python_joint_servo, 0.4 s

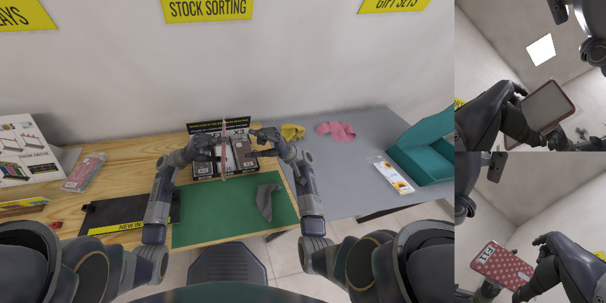R joints 34 17 -30 79 135 -92 -84, 416 -73 282, 0 100 0, 0 0 100, 71, tips 15 -12 123, 15 105 124, 6 43 74, -10 40 66, -21 39 60. L joints 11 10 -11 85 129 -87 -86, 396 12 279, 0 -100 0, 0 0 -100, 59, tips 15 4 125, 15 -96 125, 6 -45 63, -10 -43 56, -22 -42 51. Torso joints 603. Base. Head 0 53. Camera 107 0 655, 60 0 -80, 0 -100 0
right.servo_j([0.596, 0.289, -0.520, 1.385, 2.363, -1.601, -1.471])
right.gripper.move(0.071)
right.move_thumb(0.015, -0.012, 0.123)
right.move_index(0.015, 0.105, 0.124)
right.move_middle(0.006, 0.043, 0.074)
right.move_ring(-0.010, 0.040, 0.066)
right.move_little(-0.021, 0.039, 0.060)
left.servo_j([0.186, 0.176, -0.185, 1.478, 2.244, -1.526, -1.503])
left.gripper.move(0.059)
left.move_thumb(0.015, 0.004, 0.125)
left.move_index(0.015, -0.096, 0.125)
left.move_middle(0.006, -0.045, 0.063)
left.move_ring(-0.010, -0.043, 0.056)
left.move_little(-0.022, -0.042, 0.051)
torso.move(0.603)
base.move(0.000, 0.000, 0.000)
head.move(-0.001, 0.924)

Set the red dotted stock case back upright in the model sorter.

right.servo_j([0.569, 0.283, -0.527, 1.391, 2.359, -1.574, -1.492])
right.move_thumb(0.015, -0.011, 0.123)
right.move_middle(0.006, 0.044, 0.073)
left.gripper.move(0.044)
left.move_thumb(0.015, -0.005, 0.125)
left.move_index(0.015, -0.087, 0.127)
left.move_middle(0.006, -0.045, 0.062)
left.move_ring(-0.010, -0.043, 0.055)
left.move_little(-0.021, -0.041, 0.052)
head.move(0.002, 0.924)
